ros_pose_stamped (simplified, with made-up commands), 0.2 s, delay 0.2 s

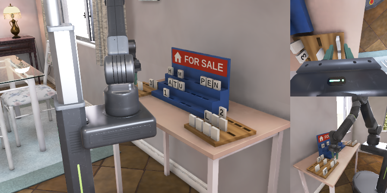R 245 521 866, 0 0 -100, -97 -25 0, 34. Base. Camera -203 -1191 1391, 28 90 -33, 95 -31 -5
pose: {position: {x: 0.2454, y: 0.5206, z: 0.8663}, orientation: {x: 0.790, y: -0.614, z: 0.002, w: 0.000}}
gripper: {position: 0.0340}
base: {forward: 0.0000, left: 0.0000, turn_left: 0.000}

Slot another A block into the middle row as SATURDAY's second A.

pose: {position: {x: 0.2450, y: 0.5204, z: 0.8399}, orientation: {x: 0.790, y: -0.614, z: 0.002, w: 0.000}}
gripper: {position: 0.0000}
base: {forward: -0.0001, left: -0.0001, turn_left: 0.000}
